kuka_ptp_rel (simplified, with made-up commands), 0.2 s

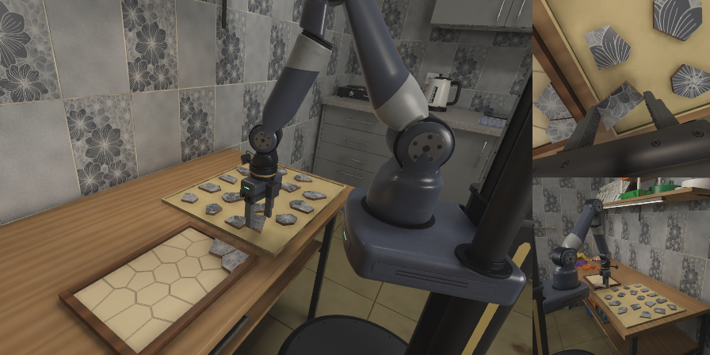R joints 0 43 115 0 22 28, 387 -1 61, 0 0 -100, -47 -88 0, 65. Torso joints 525. Base. Camera 277 659 479, 14 -90 -41, -98 -19 8

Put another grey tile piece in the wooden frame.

PTP_REL {A1 -1.20, A2 0.42, A3 -3.76, A4 -0.10, A5 3.41, A6 -7.01}
GRIP(59.2)
